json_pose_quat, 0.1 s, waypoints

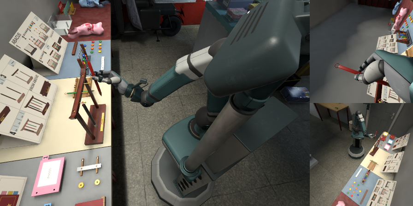R 366 388 1166, 0 85 53, 100 2 -4, 0, tips 15 34 125, 16 54 125, 6 44 66. Base. Camera -118 418 1576, 50 -33 -80, -51 -86 4
{"arm": {"position": [0.366, 0.388, 1.166], "rotation": [0.633, -0.353, -0.333, -0.604], "gripper": 0.000, "thumb": [0.015, 0.034, 0.125], "index": [0.016, 0.054, 0.125], "middle": [0.006, 0.044, 0.066]}, "base": [0.000, 0.000, 0.000]}

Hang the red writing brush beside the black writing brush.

{"arm": {"position": [0.369, 0.395, 1.061], "rotation": [0.633, -0.352, -0.331, -0.605], "gripper": 0.001, "thumb": [0.016, 0.042, 0.122], "index": [0.018, 0.046, 0.122]}, "base": [-0.001, 0.000, 0.000]}
